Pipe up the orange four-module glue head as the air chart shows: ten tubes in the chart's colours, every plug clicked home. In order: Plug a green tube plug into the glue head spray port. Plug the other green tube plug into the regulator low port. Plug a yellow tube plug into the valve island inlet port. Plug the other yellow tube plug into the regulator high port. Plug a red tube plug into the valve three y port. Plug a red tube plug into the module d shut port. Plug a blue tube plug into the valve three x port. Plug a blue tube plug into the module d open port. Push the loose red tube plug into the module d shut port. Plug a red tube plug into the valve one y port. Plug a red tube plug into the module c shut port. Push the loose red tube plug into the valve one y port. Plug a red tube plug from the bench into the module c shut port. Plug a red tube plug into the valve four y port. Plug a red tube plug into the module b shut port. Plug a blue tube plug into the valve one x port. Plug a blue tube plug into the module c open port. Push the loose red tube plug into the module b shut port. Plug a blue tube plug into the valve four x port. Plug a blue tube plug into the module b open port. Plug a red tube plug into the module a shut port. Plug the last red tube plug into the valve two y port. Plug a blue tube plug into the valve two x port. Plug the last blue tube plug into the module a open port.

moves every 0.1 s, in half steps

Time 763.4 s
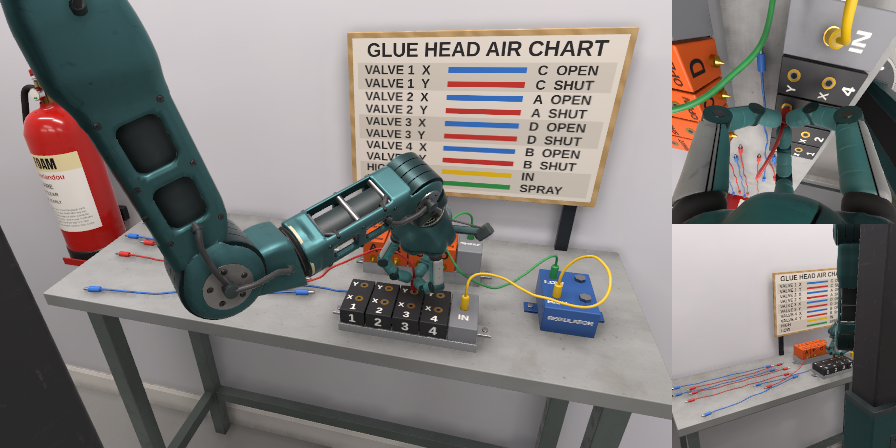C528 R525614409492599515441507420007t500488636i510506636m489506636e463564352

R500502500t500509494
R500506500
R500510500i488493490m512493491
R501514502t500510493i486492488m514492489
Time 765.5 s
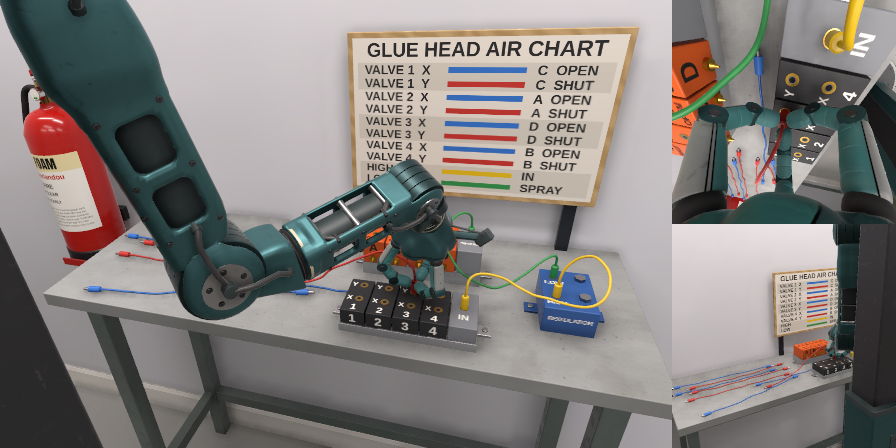C528 R525616409492599515441507420012t500485635i511507634m487508636e463564352

Rt500493501i506503501m494503500
Rt500495501i505503502
Rm498501501
R500498500t500498501i503502502m498501501
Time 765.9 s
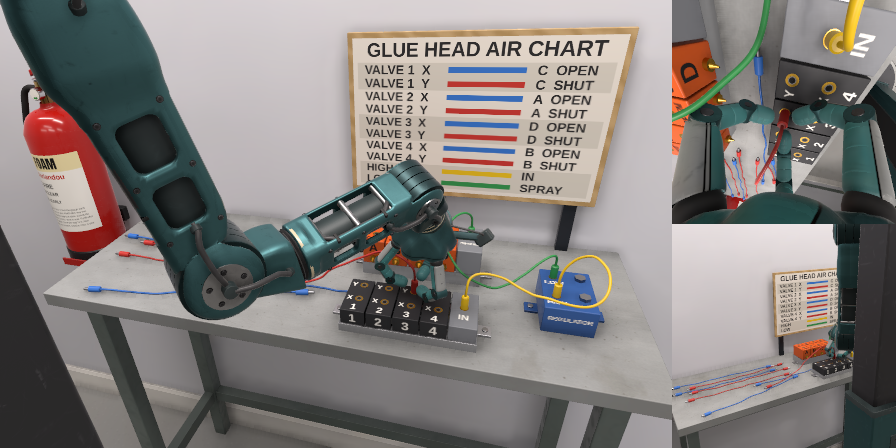C528 R525616409492599515441507420024t500479636i517510636m482511636e463564351

R500490500t500493501i507504501m494504501
R500480500t500490501i510506500m491505500
R500464500i508505500
R498452501500498500500t500495500
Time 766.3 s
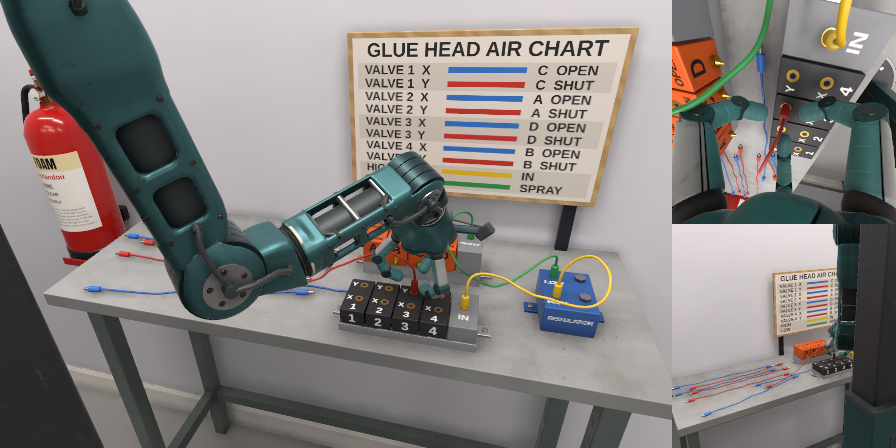C528 R525612409492599515441507420042t500470637i525515636m475515637e463564352

R489450505502486495500
R472456510504470490500
R438464517506448484500
R408466523508432482500t500502500i498499500m502499500
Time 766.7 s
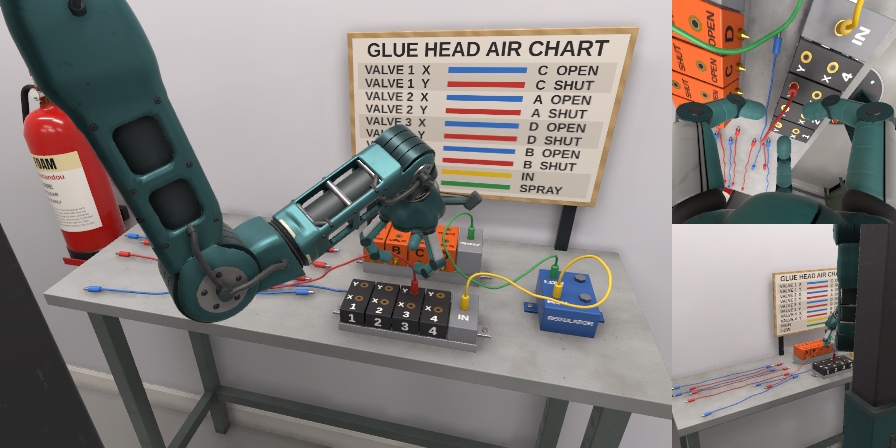C528 R519602411496599517459513410046t500468637i527516636m473516636e460565350

R391474528506426484500t500507500i493496500m507496500
R385482531507428486500t500511500i491495500m510494500
R382490534509428490500t500506500i496497500m504497500
R382494534508428492500t500504500i495497500m505497500
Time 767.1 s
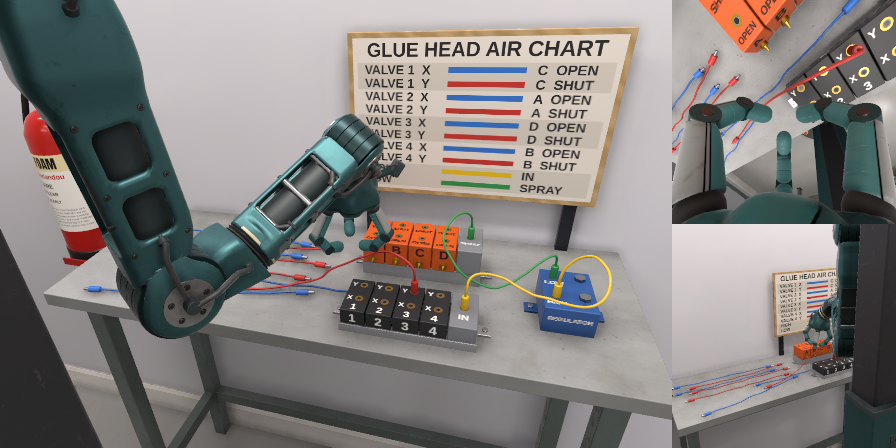C528 R495598417498598520511520403029t500477637i520512637m480511637e452566346

R384500533508428494500t500502500m502499500
R383504532509428496500i498499500
R383508532509426501500t500503497i494497496m506497496
R384512533510424504500t500501500i500500499m501500500
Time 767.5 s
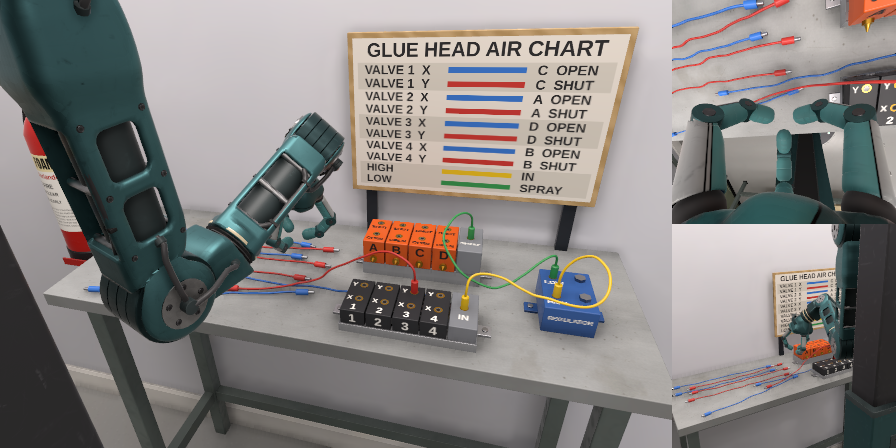C528 R471598424491597523559524423024t500479637i517510636m483510636e450566345

R385520535510424509500i501500500
R388526534510422513500
R398536530507424521500
R412544528503430529500
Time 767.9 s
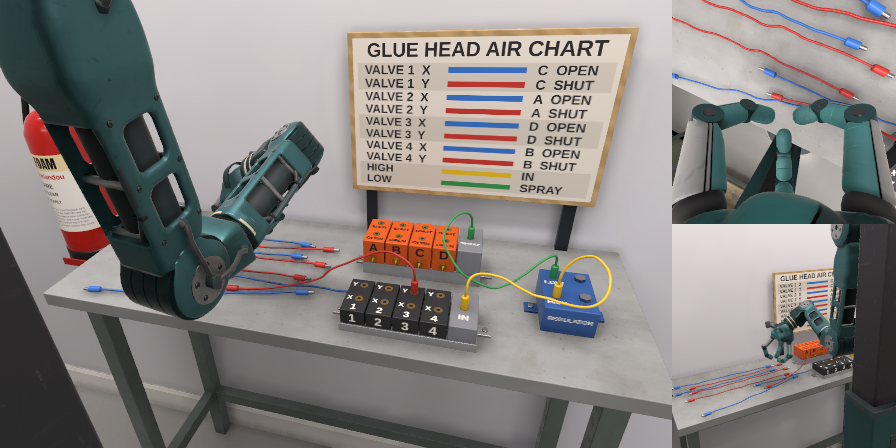C528 R448604430472594519588533466023t500480637i518510636m483510636e453565354

R439542521498450527500
R469532513494474522500
R489518505492490512500
R497506499
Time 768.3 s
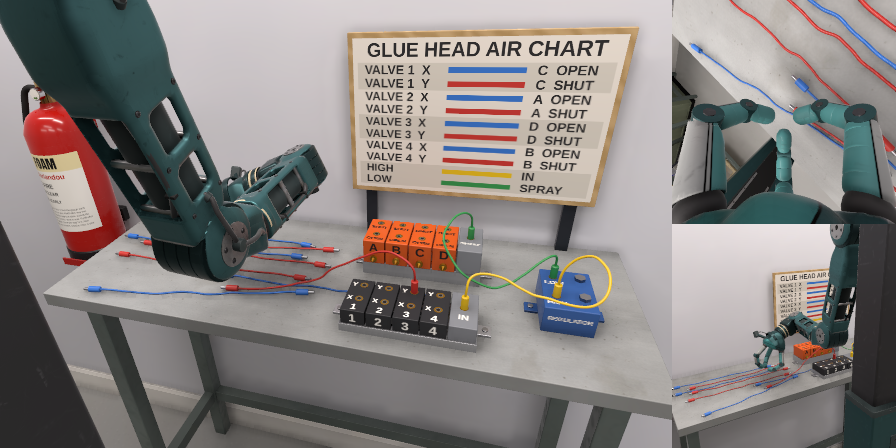C528 R439610433454589507588546486024t500480637i518510636m483510636e456562365

hold
hold
R500502500
R501512502e500510500
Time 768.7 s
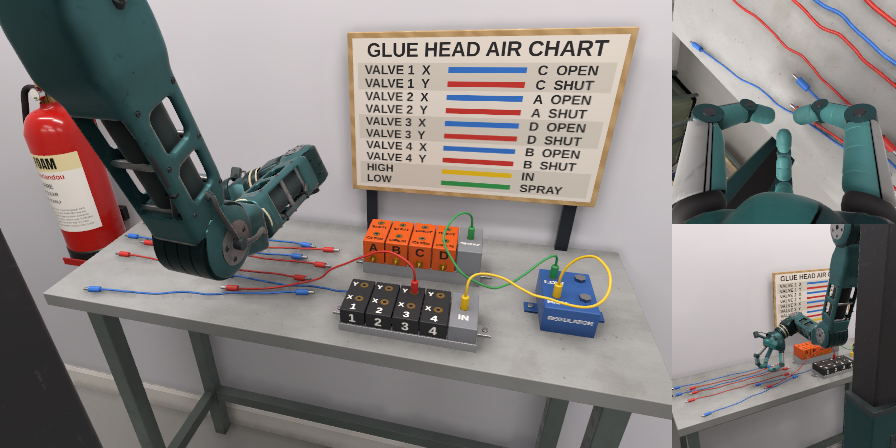C528 R438610432454589507588546486024t500480637i518510636m483510636e456562365

R500528500e500528500
R500540500e500542500
R500548500e500546500
R500546500e500544500
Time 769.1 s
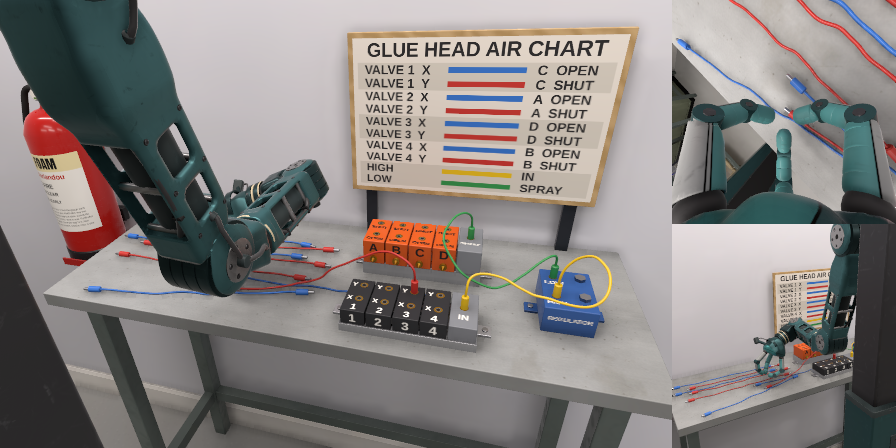C528 R439618432454589506588546486024t500480637i518510636m483510636e456570365

R500536500e500540500
R500518500e499524498
hold
hold
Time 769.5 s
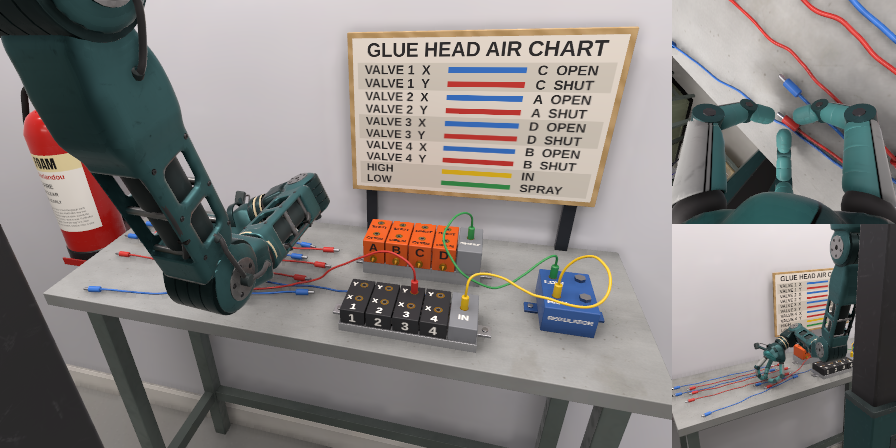C528 R439623433454589507588546486024t500480637i518510636m483510636e456575365

hold
hold
R502482499504498498500
R507468495507496497500
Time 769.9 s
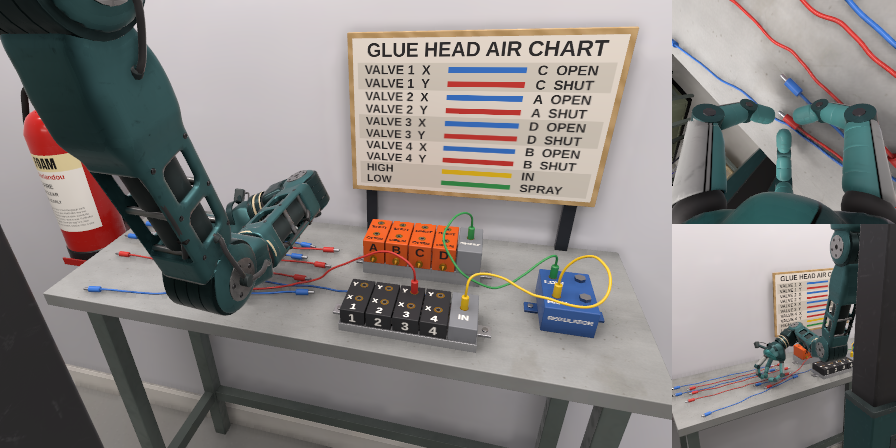C528 R439620433455589508588546488024t500480637i518510636m483510636e456575365

R520474485507494495500
R529492477502492495500
R523514482497494499500
R510528492494496500500
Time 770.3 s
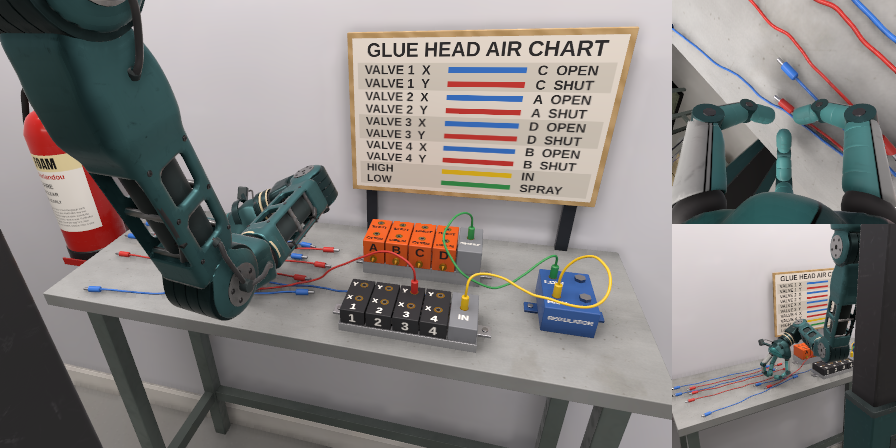C528 R443620429456590507589544492024t500480637i518510636m483510636e457575363

R502522499494498500500
hold
hold
hold
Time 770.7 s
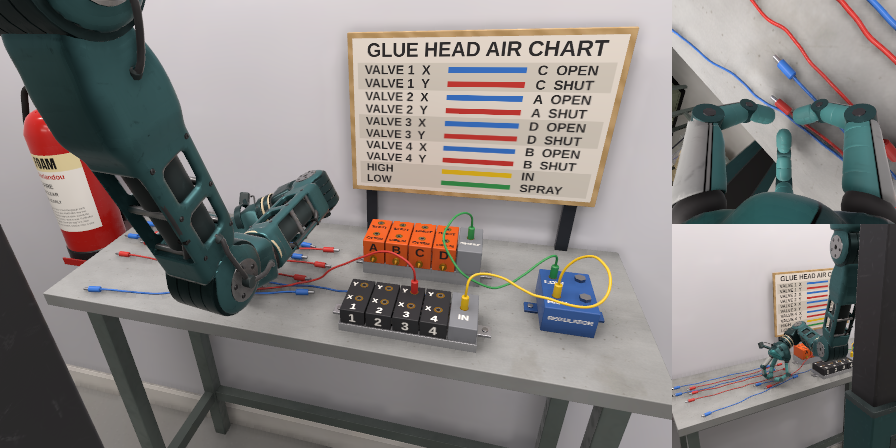C528 R443622429456590505589544492024t500480637i518510636m483510636e458575364

R494514500500502504500t500501499i499500500m501499499
R488530503501506508500t500504498i496498498m504497498
R486532504500506506500t500501499i499500500m501499499
R488526503t500503498i496498498m504498498
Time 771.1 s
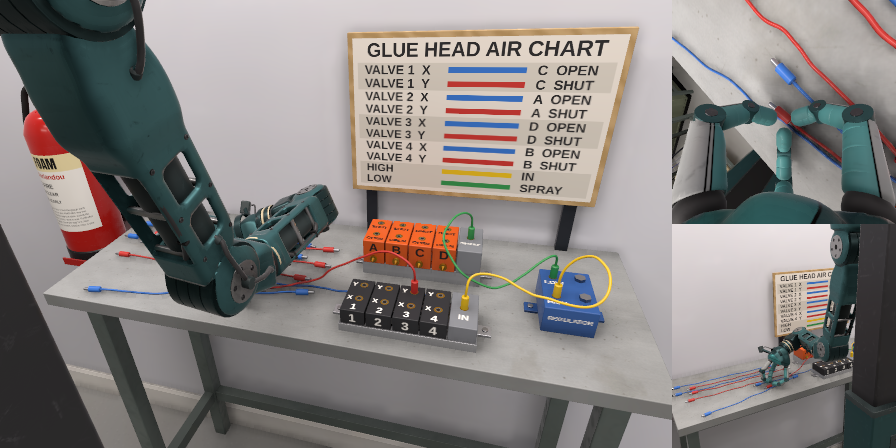C528 R441627429453588506587547489019t500482636i516509635m485509635e457575364

R492520501t500499501i500500501m499501501
R494518500t500501501i499499501
R497514499t500503502i498499502
R497514499t500505501i498499502
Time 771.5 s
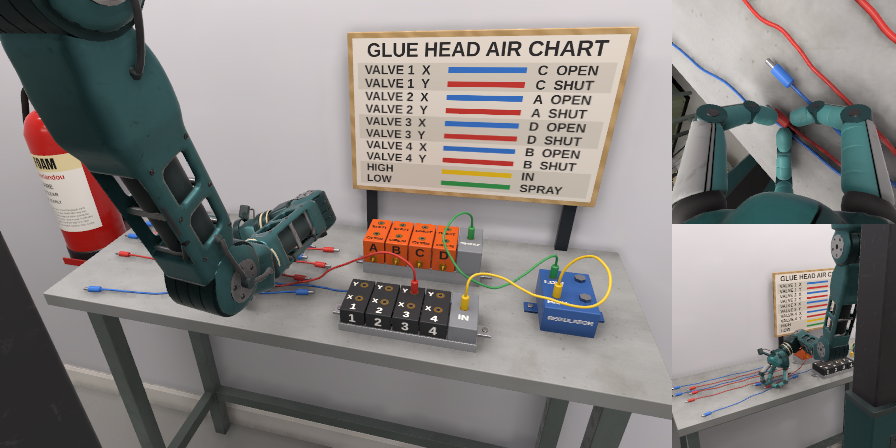C528 R440629430453588507587547489016t500483637i514508636m486508634e457575364

Rt500505500i497498501
Ri496498500
Rt500505500i496498500
Ri496498500
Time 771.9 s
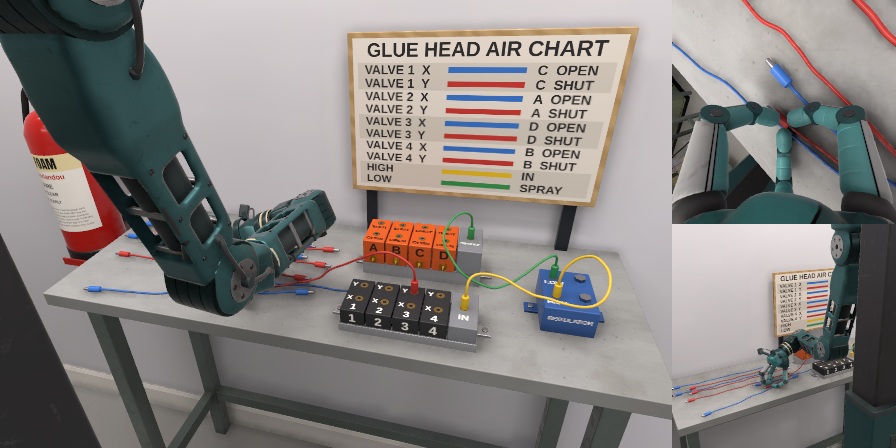C528 R440629430453588507587547490013t500486636i511506636m485509635e457575364

Rt500504500i496498500
Ri501500500
Rt500504501m499501502
Rt500501501
Rt500501499i495497497m502499499
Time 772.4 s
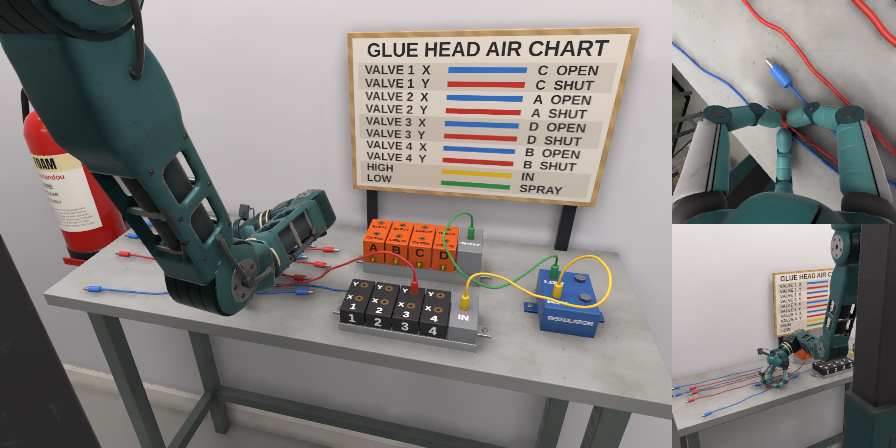C528 R440629430453588507587547490011t500488635i511506636m485509635e457575365

Rt500503498i491495495m506497497
Rt500506496i488493492m509495495
hold
hold
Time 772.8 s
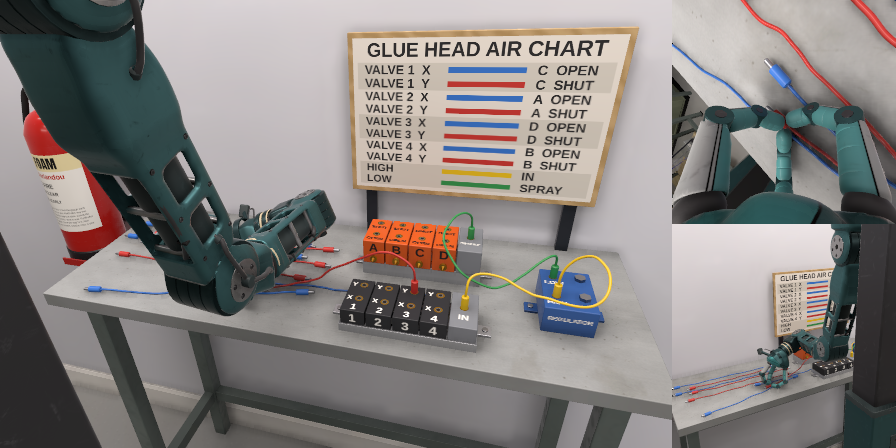C528 R440629430453588507588547489008t500492632i510506636m485509634e457575365

Rt500501500
hold
hold
R497508497t500499501i490494493
R497502497t500496503i496497497m506497499
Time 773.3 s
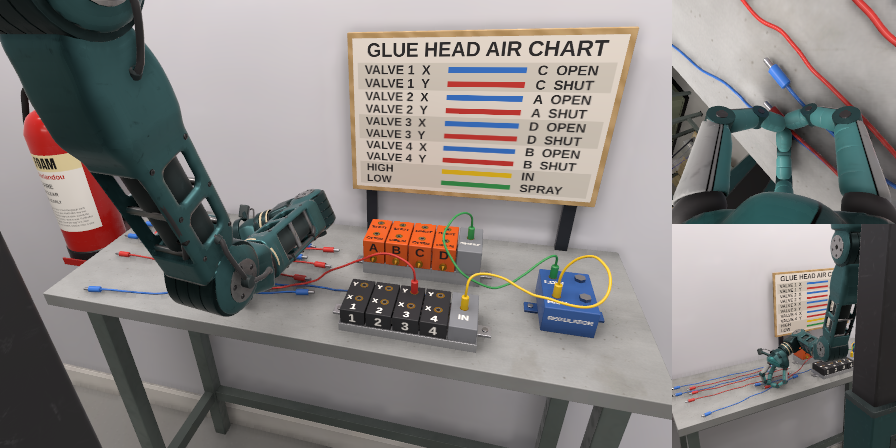C528 R440629430454588507588547489004t500492632i508505635m488507633e457575364

R497500497t500487505i508505501m495503503
Rt500485505i511507502m492504503
Rt500486504i513508502m491505503
Rt500494501i512507503m493504503
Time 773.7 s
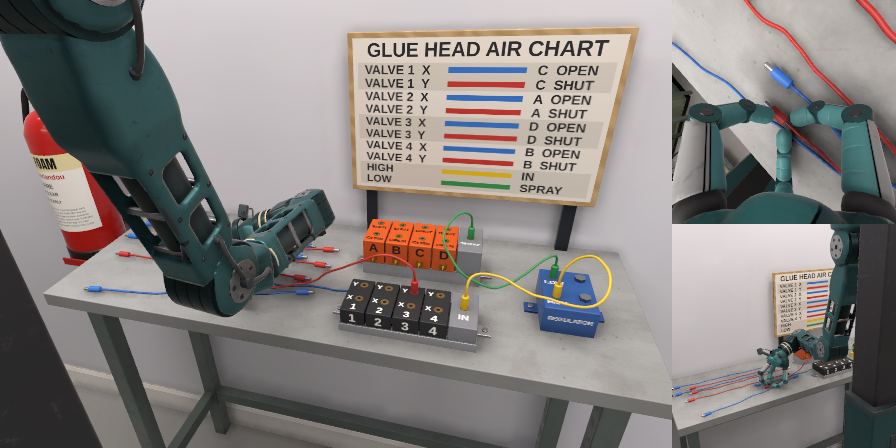C528 R440629430453588506588547489024t500477637i516509635m484510635e457575364

Rt500499500i510506502m494503503
Rt500501499m494503503
Ri506503502
R502502499m494503503
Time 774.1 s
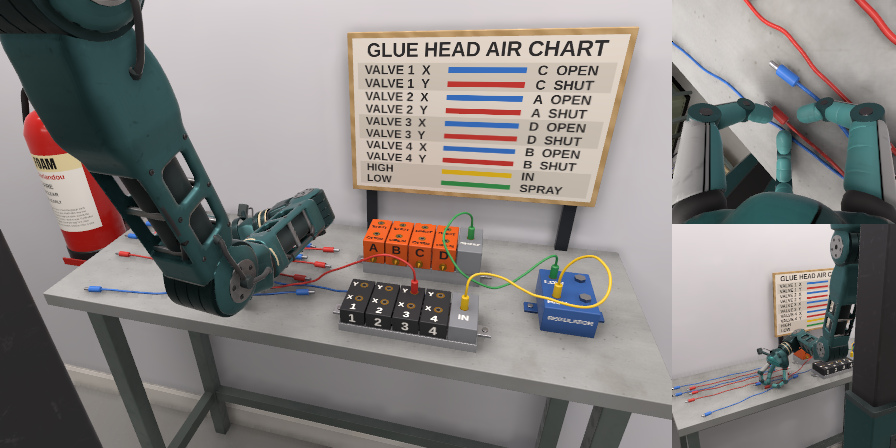C528 R440628430453588507588547489029t500477636i522513636m482510635e457575364

R507492497i503502502
R514480496i502501502m495503503
R518472497i499499501m498501502
R517470499i496498499m502499499
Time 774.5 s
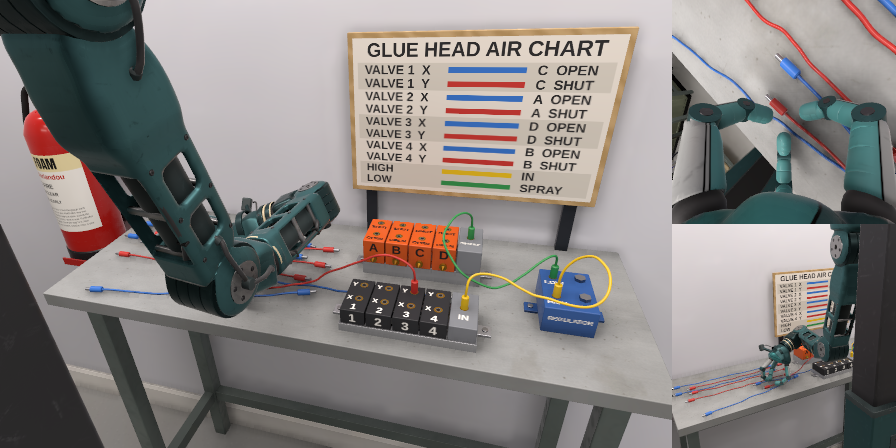C528 R443624429453588506587547489034t500477636i524514638m477513638e457575364

R511480500i495497498m503498498
Ri496498499m503498498
hold
hold
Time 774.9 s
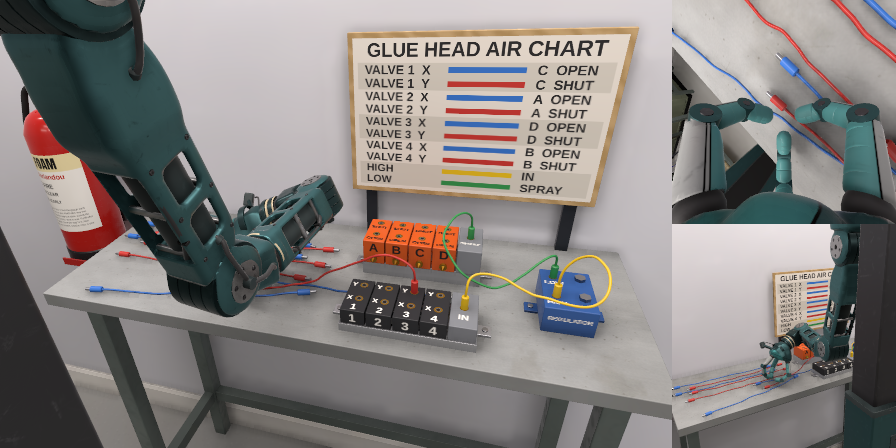C528 R444622429453588506587547489029t500477636i520511637m480512636e458575364

R485510500499504498500t500504500i496498500m504498500
R472518501498508496500
R471524499t500499500i499500500m501500500
R483524501499504498500t500501499i496498498m503498498
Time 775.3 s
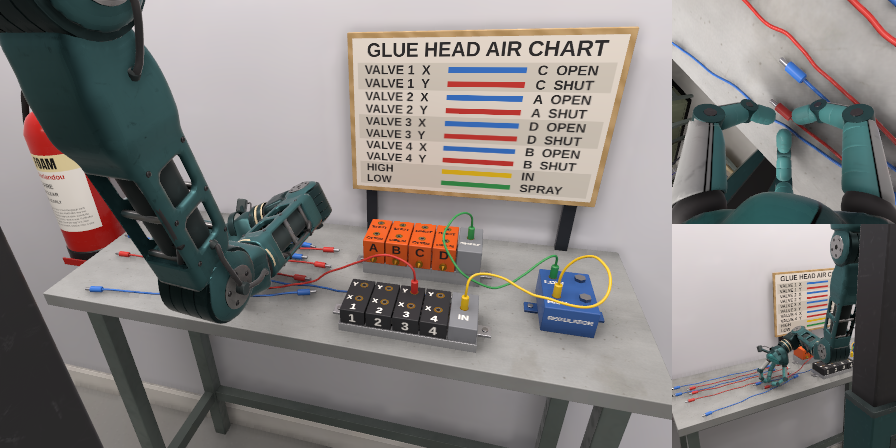C528 R439626429455589507588546485023t500479636i517510637m483510636e456576362

R490522502t500501500i499500500m501499500
R496516502t500502499i497498498m503498499
R498512501t500501501i499499501m501500501
R500508500t500504501i496498501m503498501
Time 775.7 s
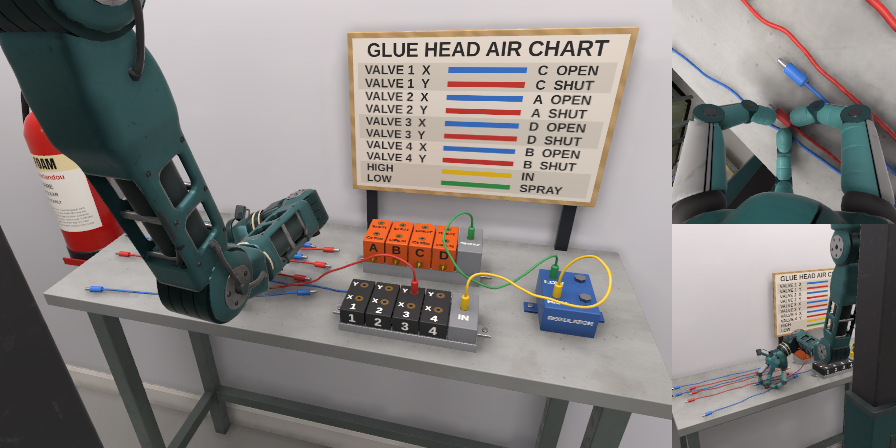C528 R438629429455589507588545485018t500481636i514508636m485509635e455576362

Rt500504501i497498501
R499506503t500505500i496498500m502499502
Rt500505500i499500500m498501502
Rt500505500m498501501
R499508503i500500499
